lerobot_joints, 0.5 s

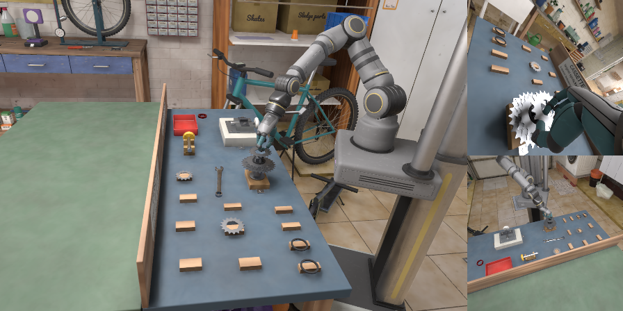R joints 44 42 76 122 -40 21 -13, 407 223 909, 0 0 -100, 43 90 0, 7, tips 15 25 91, 16 51 92, 6 38 53. Torso joints 532. Base. Camera 278 1112 1377, 22 -85 -48, -96 -28 6
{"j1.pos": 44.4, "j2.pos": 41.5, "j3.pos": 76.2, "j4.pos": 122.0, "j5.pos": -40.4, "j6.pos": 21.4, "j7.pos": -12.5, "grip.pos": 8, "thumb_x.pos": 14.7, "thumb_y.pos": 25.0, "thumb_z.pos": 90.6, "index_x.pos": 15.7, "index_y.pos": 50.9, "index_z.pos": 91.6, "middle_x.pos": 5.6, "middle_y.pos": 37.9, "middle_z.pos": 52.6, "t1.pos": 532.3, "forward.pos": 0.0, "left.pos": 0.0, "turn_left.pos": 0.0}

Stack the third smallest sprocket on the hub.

{"j1.pos": 44.1, "j2.pos": 41.9, "j3.pos": 75.5, "j4.pos": 121.9, "j5.pos": -40.7, "j6.pos": 21.1, "j7.pos": -12.8, "grip.pos": 0, "thumb_x.pos": 15.5, "thumb_y.pos": 34.9, "thumb_z.pos": 86.2, "index_x.pos": 17.1, "index_y.pos": 41.1, "index_z.pos": 86.2, "middle_x.pos": 5.6, "middle_y.pos": 37.9, "middle_z.pos": 52.5, "t1.pos": 532.3, "forward.pos": -0.1, "left.pos": 0.1, "turn_left.pos": 0.0}
